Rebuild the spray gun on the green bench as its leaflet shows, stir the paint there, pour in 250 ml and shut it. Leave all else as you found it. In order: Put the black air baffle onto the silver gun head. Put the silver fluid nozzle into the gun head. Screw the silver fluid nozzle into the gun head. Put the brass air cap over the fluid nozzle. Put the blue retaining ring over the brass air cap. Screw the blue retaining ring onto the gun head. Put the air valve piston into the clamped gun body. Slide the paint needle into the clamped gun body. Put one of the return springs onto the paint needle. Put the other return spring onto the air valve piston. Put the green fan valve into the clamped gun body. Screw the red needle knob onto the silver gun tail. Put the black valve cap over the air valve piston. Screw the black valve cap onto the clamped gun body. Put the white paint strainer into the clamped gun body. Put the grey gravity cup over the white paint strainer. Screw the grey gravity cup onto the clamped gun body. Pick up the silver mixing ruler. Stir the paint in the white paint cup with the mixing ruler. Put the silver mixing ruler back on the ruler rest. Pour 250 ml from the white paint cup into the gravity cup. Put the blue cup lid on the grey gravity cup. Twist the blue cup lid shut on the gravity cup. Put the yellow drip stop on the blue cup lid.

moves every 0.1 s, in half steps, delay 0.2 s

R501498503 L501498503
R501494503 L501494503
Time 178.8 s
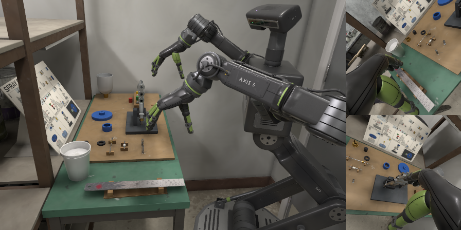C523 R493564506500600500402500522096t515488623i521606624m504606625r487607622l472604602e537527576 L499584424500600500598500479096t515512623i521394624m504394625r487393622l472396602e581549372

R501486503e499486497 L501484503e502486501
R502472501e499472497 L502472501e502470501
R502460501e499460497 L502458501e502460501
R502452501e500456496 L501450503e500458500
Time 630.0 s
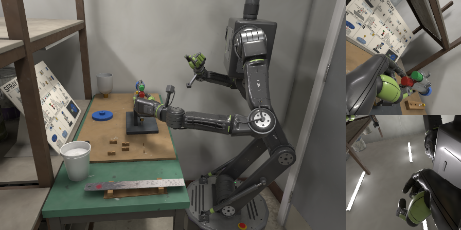C523 R516557577433430476543490410005t518533606i518562608m507544574r490540566l479539559e611602627 L468588508482499598598500518008t517468624i515434626m507456569r490458562l479459556e574589452

Lt497490497i503512497
Lt497490497i504513496
Lt496489497i504513496
Lt497488497i504514496
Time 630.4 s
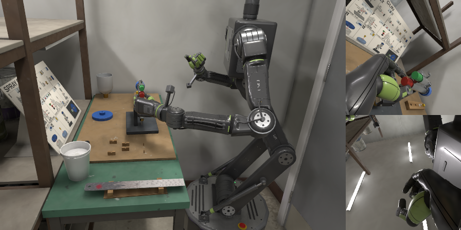C523 R516557577433430476543490410005t518533606i518562608m507544574r490540566l479539559e611602627 L468588508482499598598500518005t515466624i516435626m507456569r490458562l479459556e574589452

Lt498487498i503514497
Lt499487498i502514497
Li501514496
Lt497499500i502505499
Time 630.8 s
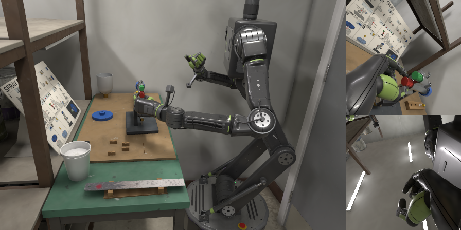C523 R516557577433430476543490410005t518533606i518562608m507544574r490540566l479539559e611602627 L468588508482499598598500518002t508464624i522436626m507456569r490458562l479459556e574589452

Lt496502500i503502499
Lt496503500i504500499
Lt499505500i501499499
Lt505507500i495496500
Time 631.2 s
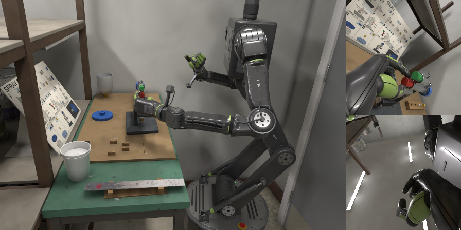C523 R516557577433430476543490410005t518533606i518562608m507544574r490540566l479539559e611602627 L468588508482499598598500518000t503462624i527438626m507456569r490458562l479459556e574589452

Lt511507500i488494500
Lt514505500i487496500
Lt510501500i491500500
Lt505494499i497506499
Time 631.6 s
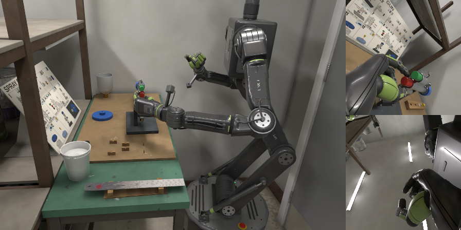C523 R516557577433430476543490410005t518533606i518562608m507544574r490540566l479539559e611602627 L468588508482499598598500518009t507468624i523434626m507456569r490458562l479459556e574589452

Lt502489498i501512498
Lt500488497i502514497
Lt498490497
Lt497490498i502512497
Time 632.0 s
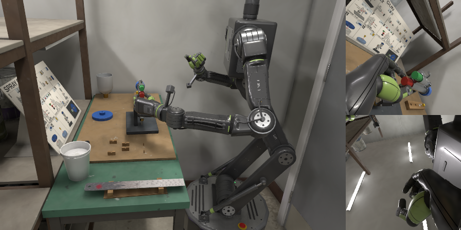C523 R516557577433430476543490410005t518533606i518562608m507544574r490540566l479539559e611602627 L468588508482499598598500518006t517466624i515434626m507456569r490458562l479459556e574589452

Lt497490498i503512497
Lt496489497i504513496
Lt497488497i505513496
Lt497488497i504514496
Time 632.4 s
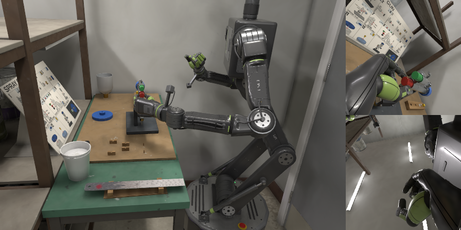C523 R516557577433430476543490410005t518533606i518562608m507544574r490540566l479539559e611602627 L468588508482499598598500518005t513466624i516435626m507456569r490458562l479459556e574589452

Lt499488498i503514497
Lt501488498i502515497
Lt502489498
Lt497500500i503503499
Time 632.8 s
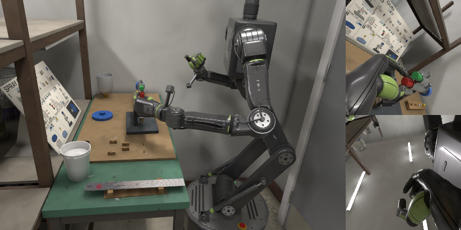C523 R516557577433430476543490410005t518533606i518562608m507544574r490540566l479539559e611602627 L468588508482499598598500518001t506462624i524437627m507456569r490458562l479459556e574589452

Lt495504500i503500499
Lt497505500i502499499
Lt502507500i497496499
Lt510507500i491494499
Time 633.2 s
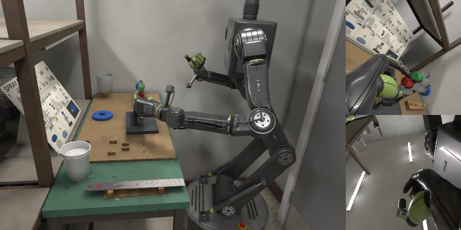C523 R516557577433430476543490410005t518533606i518562608m507544574r490540566l479539559e611602627 L468588508482499598598500518000t502462624i529438626m507456569r490458562l479459556e574589452

Lt514506500i487495500
Lt512503500i490499500
Lt507497500i495504500
Lt502491499i499510499
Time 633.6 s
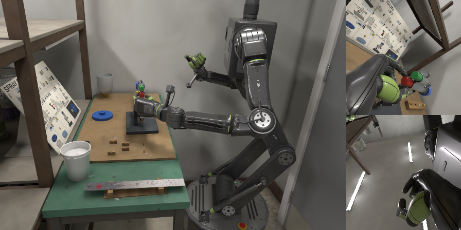C523 R516557577433430476543490410005t518533606i518562608m507544574r490540566l479539559e611602627 L468588508482499598598500518010t511469624i520432625m507456569r490458562l479459556e574589452

Lt500487498i501513498
Lt498490497i502513497
Lt497490497
Lt497490497i503512497
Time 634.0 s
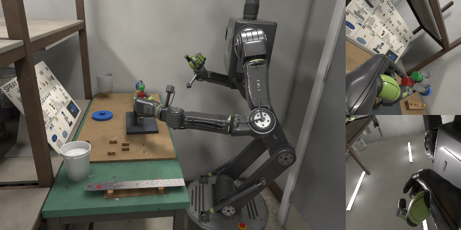C523 R516557577433430476543490410005t518533606i518562608m507544574r490540566l479539559e611602627 L468588508482499598598500518006t517466624i515435626m507456569r490458562l479459556e574589452

Lt497490497i504513496
Lt496489497i504513496
Lt496488497i504514496
Lt497487498i503514497
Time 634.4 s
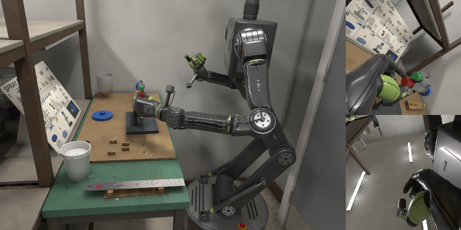C523 R516557577433430476543490410005t518533606i518562608m507544574r490540566l479539559e611602627 L468588508482499598598500518005t513466624i518435626m507456569r490458562l479459556e574589452

Lt499487498i503515497
Lt500487498i501515496
L502496505t497499500i503504499
Lt495502500i503502499
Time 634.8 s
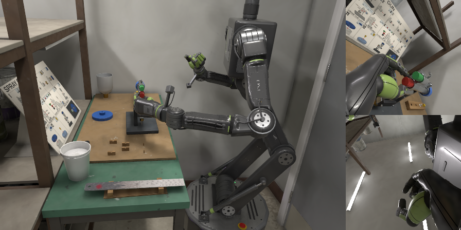C523 R516557577433430476543490410005t518533606i518562608m507544574r490540566l479539559e611602627 L468589508482499598598499518000t506461624i525438627m507456569r490458562l479459556e574589452

Lt495504500i503500499
Lt500506500i500498499
Lt506508500i493495499
Lt513507500i488495500
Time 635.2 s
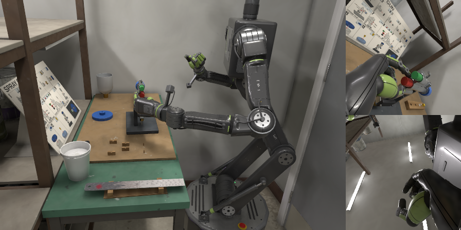C523 R516557577433430476543490410005t518533606i518562608m507544574r490540566l479539559e611602627 L468588509482499598598500518001t501463624i529438626m507456569r490458562l479459556e574589452

Lt514505500i488496500
Lt509500500i493502500
Lt504493499i498508499
Lt501488498i501513498
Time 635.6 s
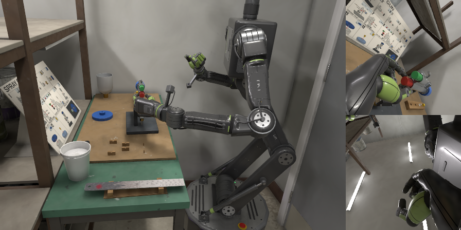C523 R516557577433430476543490410005t518533606i518562608m507544574r490540566l479539559e611602627 L468588509482499598598500518011t515470624i516432626m507456569r490458562l479459556e574589452

Lt498489497i502513497
hold
Lt497490497i502512497
Lt497490497i503513496
Lt496489497i504513496
Lt495488497i504514496
Lt495487498i504514497
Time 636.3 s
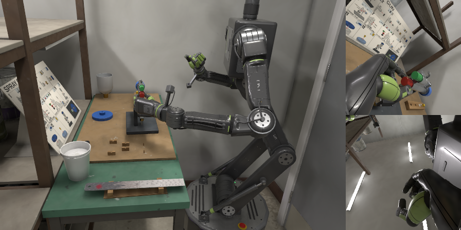C523 R516557577433430476543490410005t518533606i518562608m507544574r490540566l479539559e611602627 L468588508482499598598500518005t515466624i516435626m507456569r490458562l479459556e574589452

Lt498488498i503514497
Lt501489498i502514496
Lt504493499i501512497
Lt502498500i501508497
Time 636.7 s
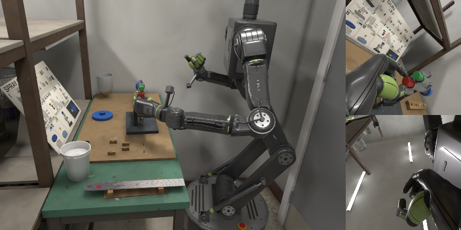C523 R515557577433430476543490410005t518533606i518562608m507544574r490540566l479539559e611602627 L468589508482499598598499518000t507461624i522437626m507456569r490458562l479459556e574589452

Lt497503501i503503499
Lt495505501i503500499
Lt498507501i500498500
Lt504508500i495495500
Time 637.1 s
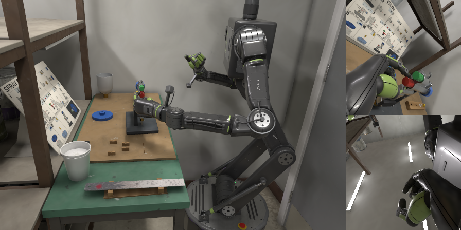C523 R515557577433430476543490410005t518533606i518562608m507544574r490540566l479539559e611602627 L468589508482499598598499518000t504459623i527438626m507456569r490458562l479459556e574589452

Lt511508500i490495500
Lt513506500i489496500
Lt499499500i501501500
Lt501501500i498501499m499501503r500501501l500501501
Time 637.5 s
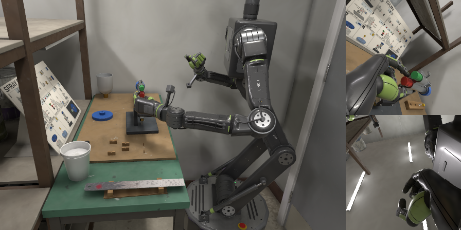C523 R516557577433430476543490410005t518533606i518562608m507544574r490540566l479539559e611602627 L468588509482499598598500518008t506468624i523434626m507456569r490458562l479459556e574589452

Lt503503500i497501499m499501505r500502504l500502503
Lt506501500i494498499l500501503
Lt503494500l501500503
Lt501495500
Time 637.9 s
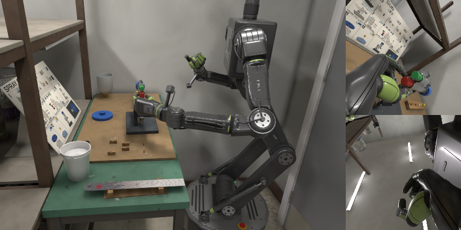C523 R516557577433430476543490410005t518533606i518562608m507544574r490540566l479539559e611602627 L468588509482499598598500518011t512471624i518433625m506457572r490459564l478461557e574589452

Lt500495500i499499500
Lt500495500
Lt500499499
Lt501490496i501510498m500500499r500500498l500500499
Lt503477490i504523493m500500497r500500497l500500497
